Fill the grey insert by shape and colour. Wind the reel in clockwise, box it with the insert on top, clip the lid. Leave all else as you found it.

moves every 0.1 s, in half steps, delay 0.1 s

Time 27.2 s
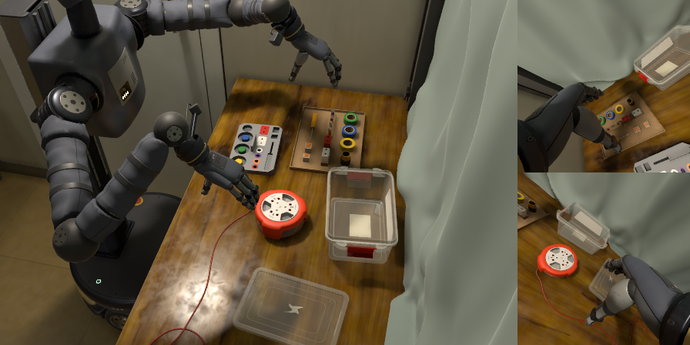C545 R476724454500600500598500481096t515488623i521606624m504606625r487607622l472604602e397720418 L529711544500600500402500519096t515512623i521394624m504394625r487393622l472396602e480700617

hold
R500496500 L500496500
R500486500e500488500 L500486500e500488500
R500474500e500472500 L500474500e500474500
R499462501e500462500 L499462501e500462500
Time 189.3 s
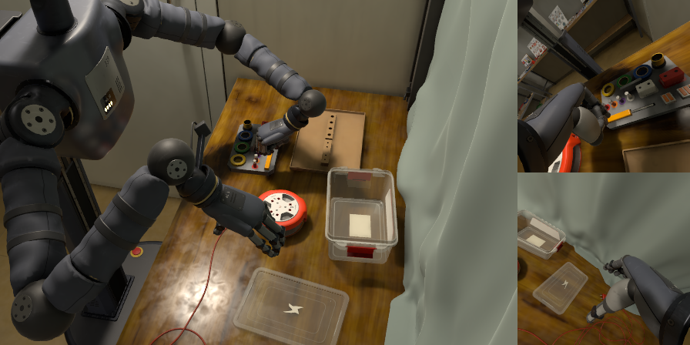C545 R490690398501600509598501481096t515491624i521601626m504602625r488603622l472600605e411684357 L498764529492600499600508505000t521456580i518454624m506456575r490460566l478462560e472697576

R508544556521504495500 L509494473499464504500e501500499
R508546556521504495500 L509494473497464506500
R508544556520504496500 L509496473497462506500
R510544555521504498500 L509496473496462504500
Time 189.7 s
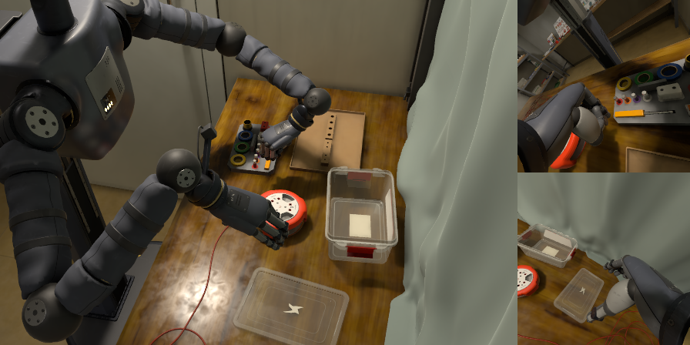C545 R492699411505597524598501478095t515492624i521602625m504602625r488603622l472600605e411692360 L500763523488599496594512532000t521456580i518454624m506456575r490460566l478462560e472698575

R510546555522504496500 L510494474496464504500
R508546556521504495500 L509494475496464504500
R508544556521504495500 L509494473496462504500
R508544556521504495500 L507496474496462504500
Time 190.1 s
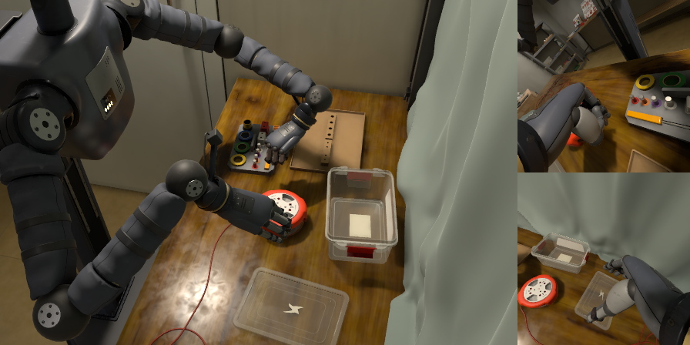C545 R495709424508592539597502476096t515492624i521602625m504603625r488603622l472600605e410702366 L502762516486599490581517556000t521456580i518454624m506456575r490460566l478462560e470700576

R510546555518504495500 L507494474496464504500
R511546556518504495500 L509494473496464502500
R510546558521504495500 L507494471496464502500e485504519
R508546556521506495500 L507496474494464503500
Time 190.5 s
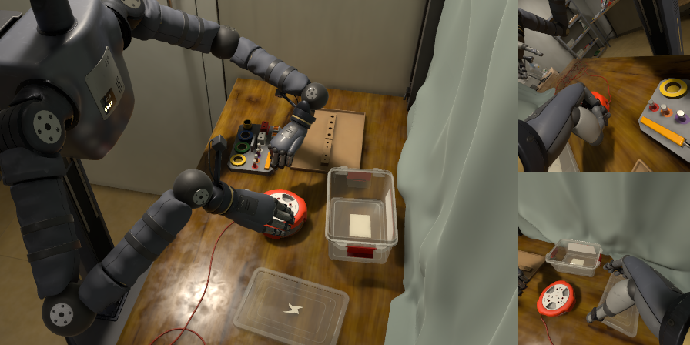C545 R497719437513585552596502473096t515492624i521602625m504603625r488603622l472600605e408712373 L504760510487598484561521576000t521456580i518454624m506456575r490460566l478462560e467702579

R508546556521506495500 L507496474494462503500
R508546556521504495500 L506494473493462502500
R508546556519504493500 L507494474493464502500
R508546556519506493500 L506494473493464502500
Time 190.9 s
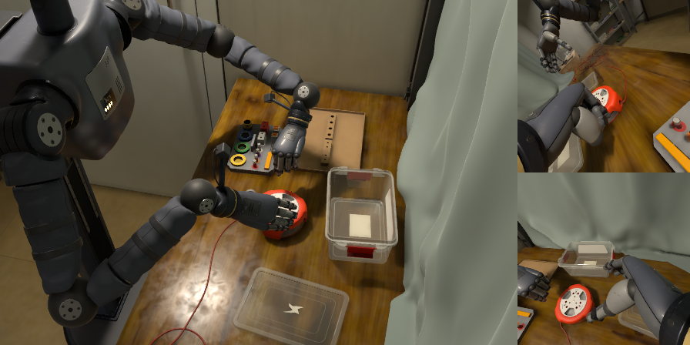C545 R499729450517575564595503470096t515492624i521602625m504603625r488603622l472600605e405722383 L506759504490597477537525589000t521456580i518454624m506456575r490460566l478462560e463704583

R508546556519506493500 L506494473494464500500
R508546556519504493500 L507496474494464500500
R508548556519504493500 L506494473494462500500
R508550551519504493500 L506494473493462499500e484500518
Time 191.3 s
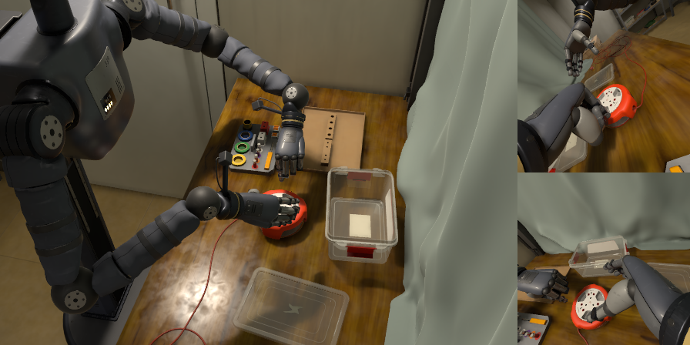C545 R501739463523564574595503468096t515492624i521602625m504603625r487603622l472600605e400730395 L508758498496596471511529595000t521456580i518454624m506456575r490460566l478462560e458706586

R506552541515504495500 L506496473493464499500
R504554531511504497500 L506496473496464499500
R502548521507502498500 L504496474496468499500
R501542511504502498500 L505498480496472499500
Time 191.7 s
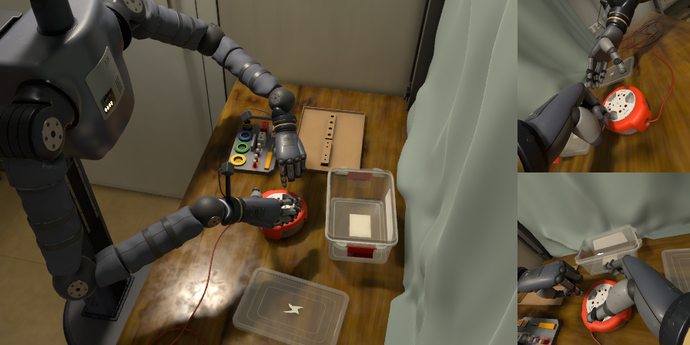C545 R503750472527554580594504465096t515492624i521602625m504603625r487603622l472600605e396734405 L509757491505594467484533593000t521456580i518454624m506456575r490460566l478462560e456706589

R502532504 L503500484496478499500
R501522501 L502500489497486497500
R500510500 L500502494499494499500
L500502497500498500500
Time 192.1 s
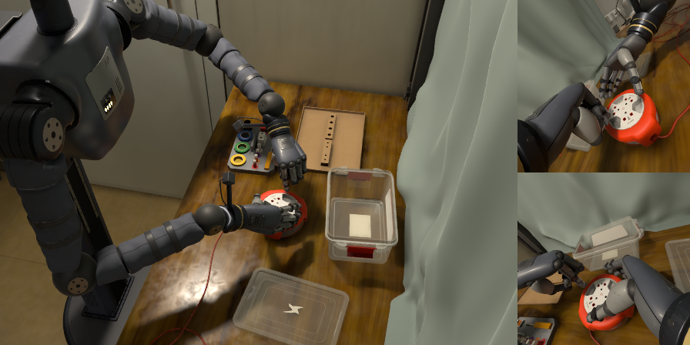C545 R504757474528552581594504465096t515492624i521602625m504603625r487603622l472600605e395735407 L511757488512593466470536588000t521456580i518454624m506456575r490460566l478462560e454707590

hold
R500500500
Rm500511499r500509499l499506497
Rm500518496r498519493l497507496
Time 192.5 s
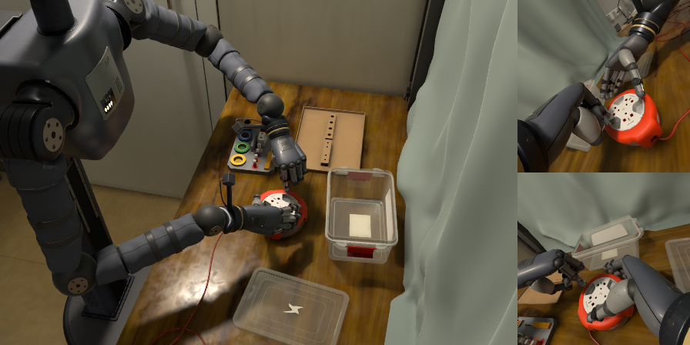C545 R504757474528552581594504465096t515492624i521602625m504603625r487603622l472600605e395735408 L511757487512593466469536588000t521456580i518454624m506456575r490460566l478462560e454707589

Rm500517496r498519492l497506497
Rm500513496r498517492l497506496
Rm500509498l497506496
Rm500507498l497507494
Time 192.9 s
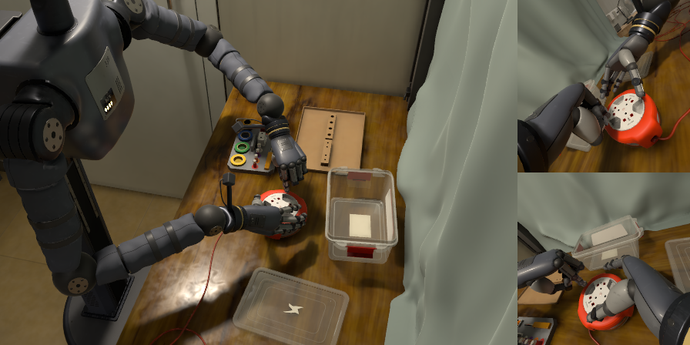C545 R504757474528552581593504465096t515492624i521602625m504623621r485626613l469607600e395735408 L511757487512593466469536588000t521456580i518454624m506456575r490460566l478462560e454707589

Rl497508493
Rl498507493
hold
hold
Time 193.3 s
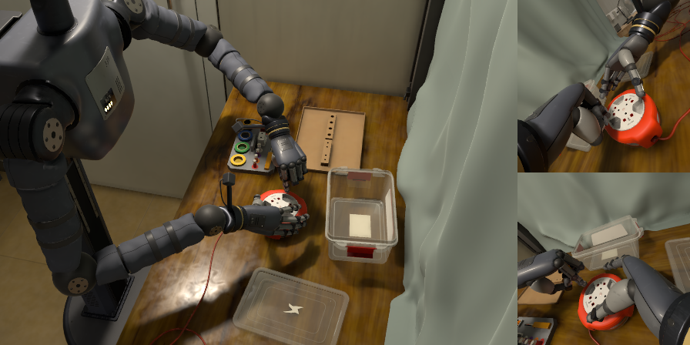C545 R504757474528552581593504465096t515491624i521602625m504629620r485629612l466616592e395735408 L511757487512593466469536588000t521456580i518454624m506456575r490460566l478462560e454707589

R500518500 L503512500
R500534500 L504528498
R500534500 L503536500
R500526500 L501538499
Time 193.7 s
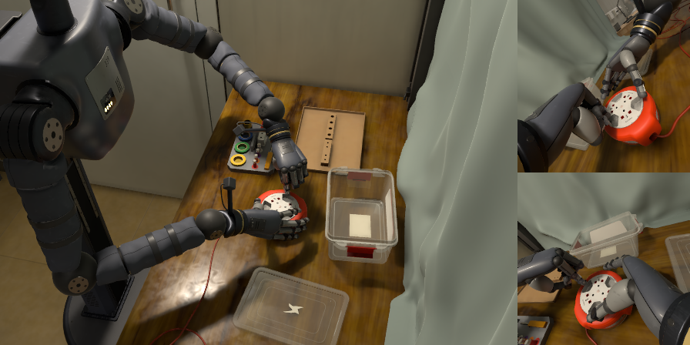C545 R504762474528552581594504465096t515492624i521602625m504629620r485629612l465617591e395735408 L511761487512593466469536588000t521456580i518454624m506456575r490460566l478462560e454708588

R499514499 L500532500
R499504499 L500522500
L500510500
L500504500
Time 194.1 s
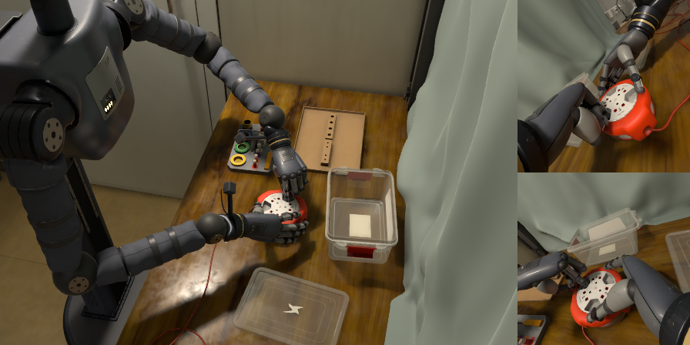C545 R503765474528552581594504465096t515492624i521602625m504629620r485629612l465617591e395735408 L511767487512593466469536588000t521456580i518454624m506456575r490460566l478462560e453711586

R500500500
hold
R500502500
R499512499
R500522497
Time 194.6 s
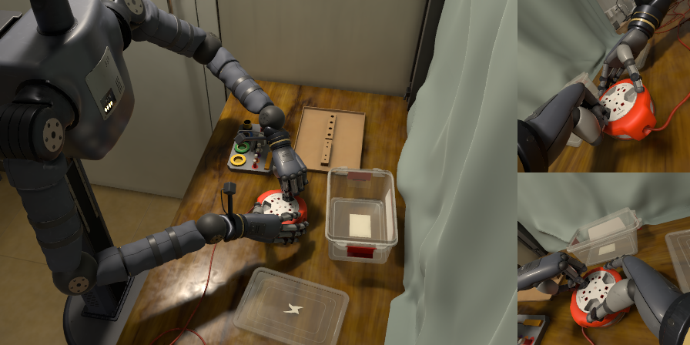C545 R503765474528552581593504465096t516491624i521602625m504629620r485629612l465617591e395735408 L511767487512593466469536588000t521456580i518454624m506456575r490460566l478462560e453711586

R498526496
R497528497t496501500
R499526499
R497524500t492502500
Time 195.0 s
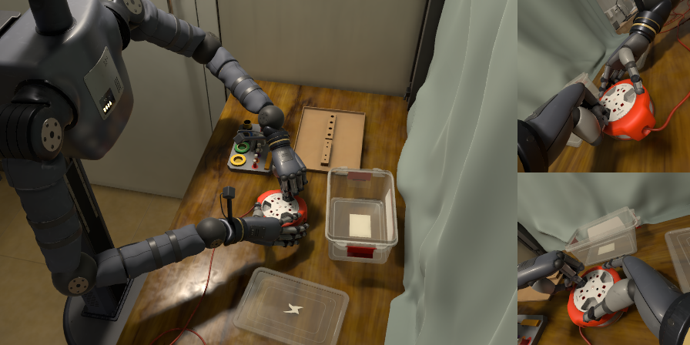C545 R503767473529550581594502465096t522490624i525602626m504629620r485629612l465617591e395735407 L511767487513593466469536588000t521456580i518454624m506456575r490460566l478462560e453711586

Rt493502501
hold
hold
hold
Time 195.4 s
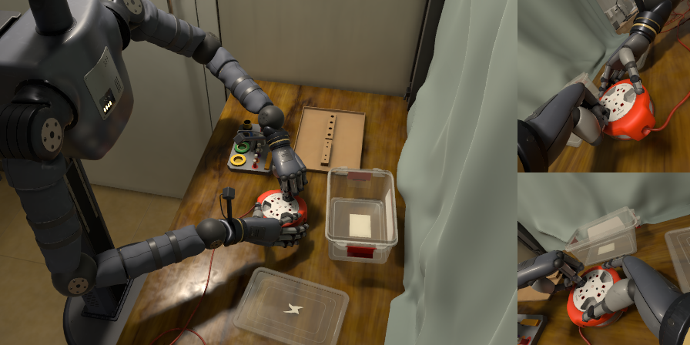C545 R503767473529550581594502465096t523490624i526602626m504629620r485629612l465617591e395735407 L511767487512593466469536588000t521456580i518454624m506456575r490460566l478462560e453711586

L521500468
R499524501 L532500435
R500526500 L503500422i499498501
L463502431
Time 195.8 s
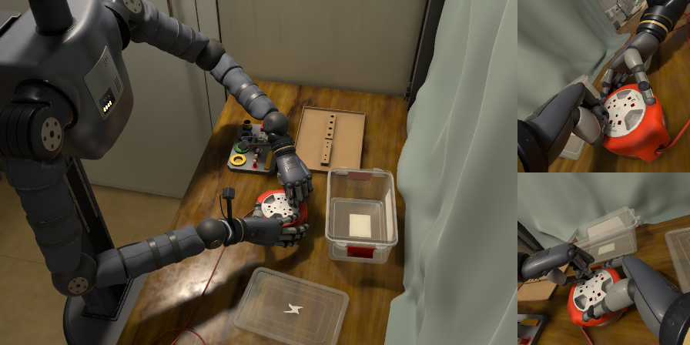C545 R503767473529550581594502465096t524490624i526602626m504629620r485629612l465617591e395735407 L515767478512593466469536588000t521456580i518455624m506456575r490460566l478462560e456713580

R496526502497502506500 L430502464i499497501
L421502504
L436502544i499498501
R499526501 L464502570
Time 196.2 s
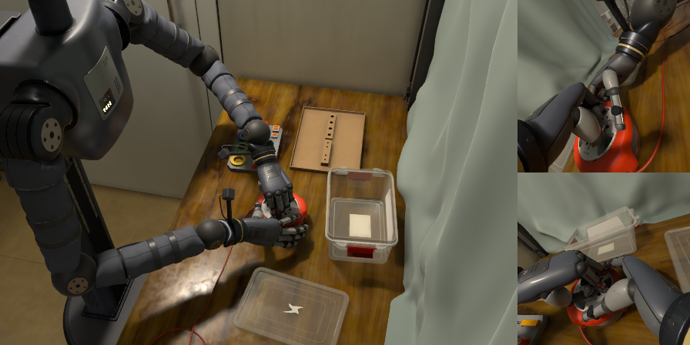C545 R503767473530550582593502465096t524490624i527602626m504629620r485629612l465617591e395735407 L500767474513593466469536588000t521456580i517451625m506456575r490460566l478462560e452717579

L508502577
R499528501 L545504570i500501500
L574502537
L588502498
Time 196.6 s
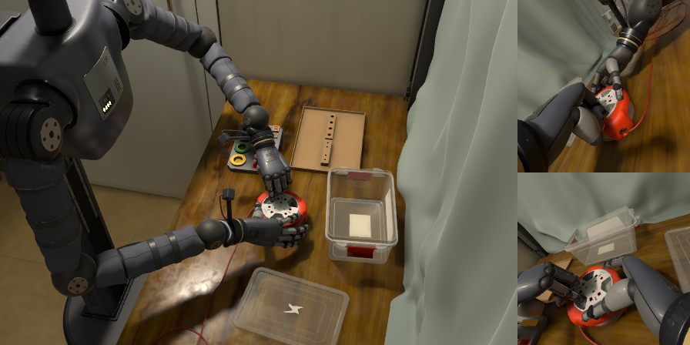C545 R503767473530550582593502465096t524490624i527602626m504629620r485629612l465617591e395735407 L503767489513593466469536588000t521456580i517452625m506456575r490460566l478462560e450710591

L573500455
L543500428i500499500
R497530500 L499502421
L458502430i500499500
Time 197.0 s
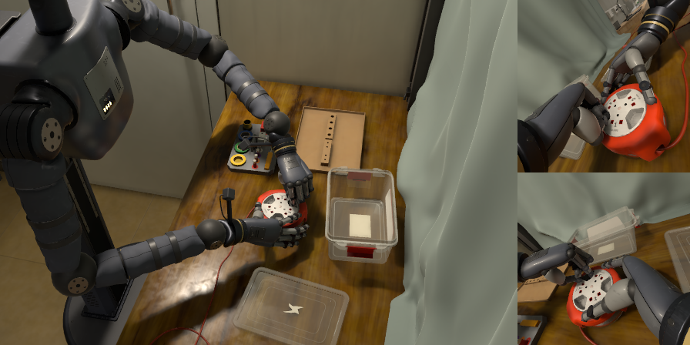C545 R504767473530549582593502464096t525490624i527602626m504629620r485629612l465617591e395735407 L515767479512593466469536588000t521456580i518454624m506456575r490460566l478462560e459710581

L432502462
L421502501i499498501
L436502544i499499501
L464504573i500501500
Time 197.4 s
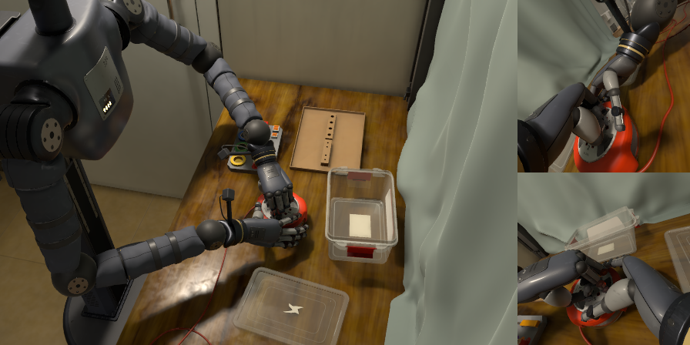C545 R503768473530549582593502464096t525490624i528602626m504629620r485629612l465617591e395735407 L499767474512593466469536588000t521456580i517451625m506456575r490460566l478462560e454715579

R499528501 L508504577i500502499
L544504567
R499530501 L577502537
L586502500
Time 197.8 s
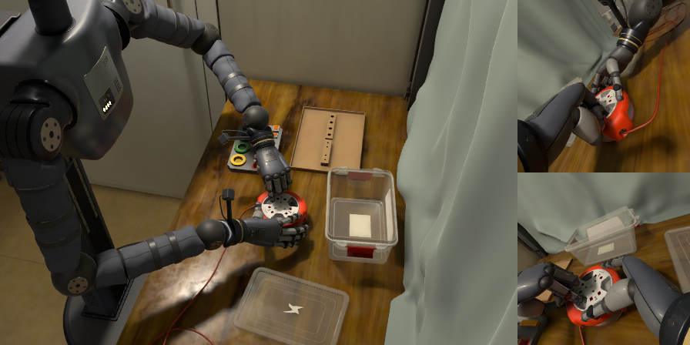C545 R503768473530549582593502464096t525490624i528602626m504629620r485629612l465617591e395735407 L503767489513593466469536588000t521456580i517454624m506456575r490460566l478462560e452707591

L571502457
L543502428
L500502419i499497501
L460502428
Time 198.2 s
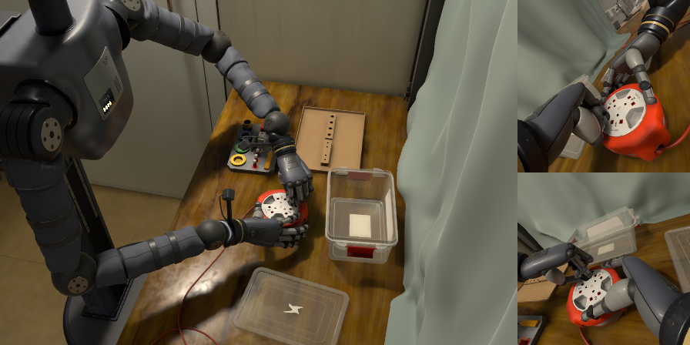C545 R504768473530549582593502464096t525490624i528602626m504629620r485629612l465617591e395735407 L515767479512593466469536588000t521456580i518455623m506456575r490460566l478462560e461707581

L430502464i499496501
L419502503i499496501
L436502544
L465502571i499496501
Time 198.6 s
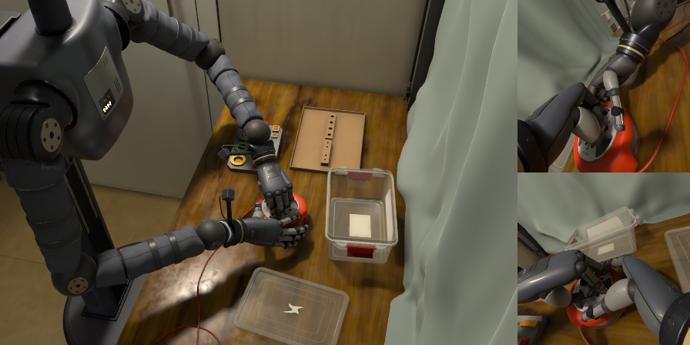C545 R504768473530549582593502464096t525490624i528602626m504629620r485629612l465617591e395735408 L500767474513593466469536588000t521456580i517453624m506456575r490460566l478462560e456713580

L508504577i499495501
L544504567
L577502537
L589502500i499496501
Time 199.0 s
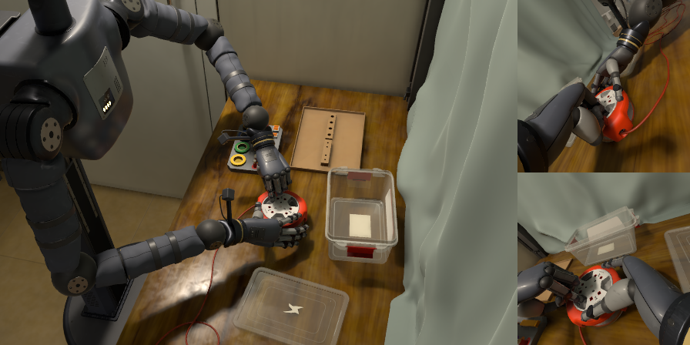C545 R503768473530549582593502464096t526490624i528602625m504629620r485629612l465617591e395735407 L503767489513593466469536588000t521456580i517450625m506456575r490460566l478462560e456704592

L571500457i499496501
L542502427
L500502419
L461504430i499495502
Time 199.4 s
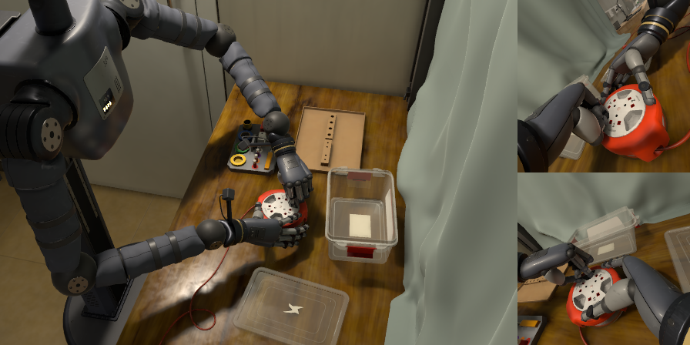C545 R504768473530549582593502464096t526490624i528602626m504629620r485629612l465617591e395735408 L514767478512593466469536588000t521456580i517453624m506456575r490460566l478462560e465703582

L432502462
L421502504i499496501
L437502546i499498501
L465502571i500498500
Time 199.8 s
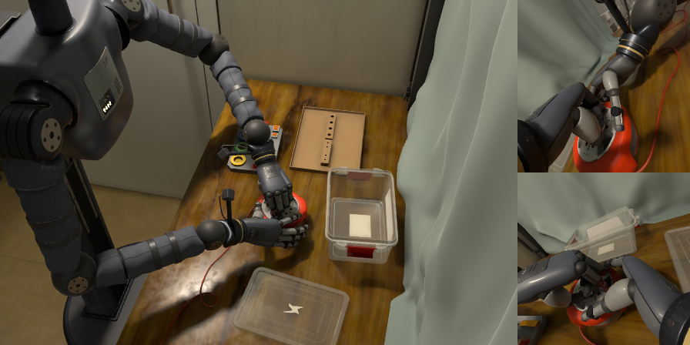C545 R504768473530549582593502464096t526490624i528602626m504629620r485629612l465617591e395735408 L499767474512593466469536588000t521456580i516447626m506456575r490460566l478462560e459710581

L507504573
L539506565i500502499
L557504538i500502500e561422504
L566502508e549458482
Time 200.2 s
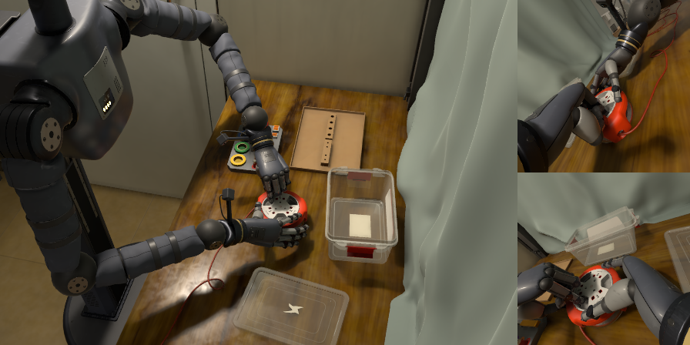C545 R504768473530549582593502464096t526490624i528602625m504629620r485629612l465617591e395735408 L501767488513593466469536588000t521456580i517450625m506456575r490460566l478462560e459700592

L565502491i500501500
L541502491i500501500
L515502498
hold
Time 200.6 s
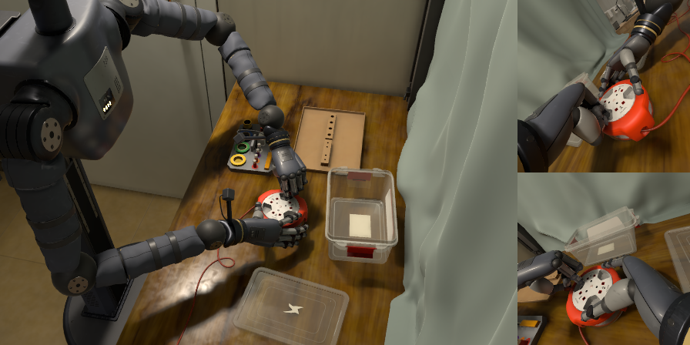C545 R504768473530549582593502464096t526490624i528602626m504629620r485629612l465617591e395735408 L511767487512593466469536588000t521456580i517452624m506456575r490460566l478462560e465697588

L504502498
L507502495
L520502469
L531502442
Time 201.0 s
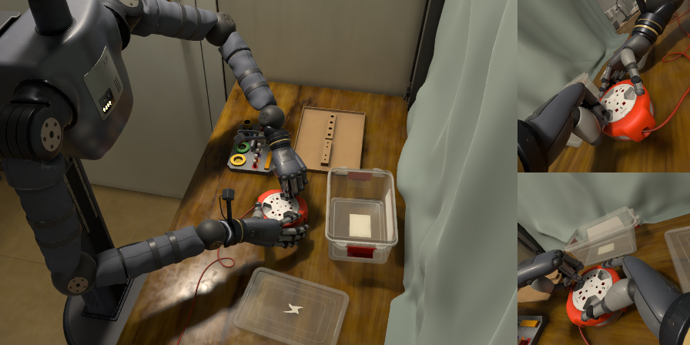C545 R503768473530549582593502464096t526490624i528602625m504629620r485629612l465617591e395735408 L512767487512593466469536588000t521456580i517454624m506456575r490460566l478462560e465697587

L517504437
L490504451
L474502463
L467502468i500498501
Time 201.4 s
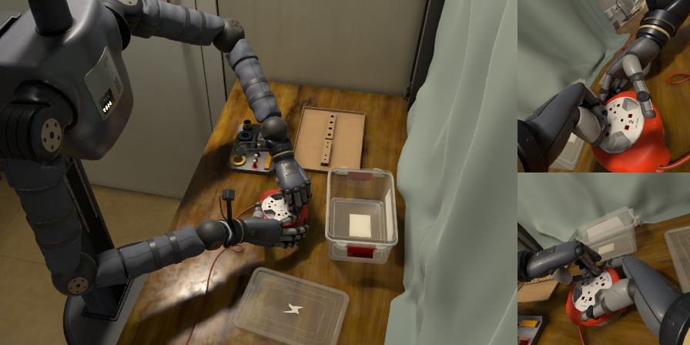C545 R504768473530549582593502464096t526490624i528602626m504629620r485629612l465617591e395735408 L512767474513593466469536588000t521456580i517453624m506456575r490460566l478462560e471697578

L448504486i500498501
L430502509
L440504546
L465504571
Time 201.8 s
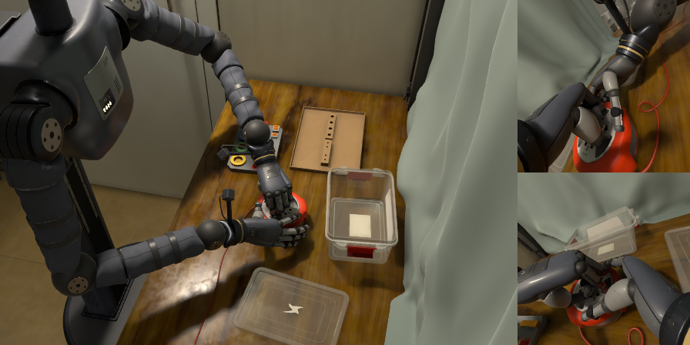C545 R504768473530549582593502464096t526490624i528602626m504629620r485629612l465617591e395735408 L499767474512593466469536588000t521456580i517450625m506456575r490460566l478462560e461708581

L504504573
L534504563i500501500e548414530
L556502540i500502499
L569504514i500503499
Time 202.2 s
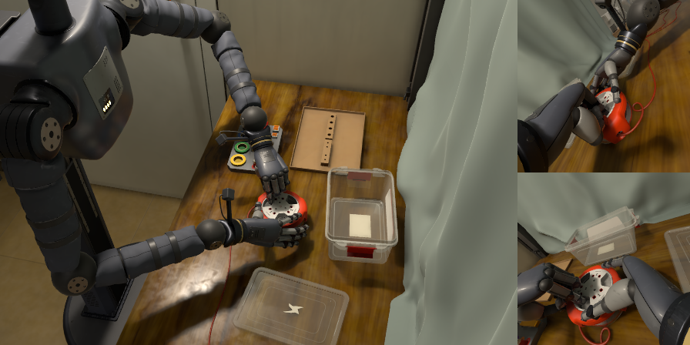C545 R503768473530549582593502464096t526490624i528602625m504629620r485629612l465617591e395735408 L501767488513593466469536588000t521456580i517449625m506456575r490460566l478462560e461698592

L573502493i500503499
L565502467i499501500
L545500433i499499500
L507502423i499498501
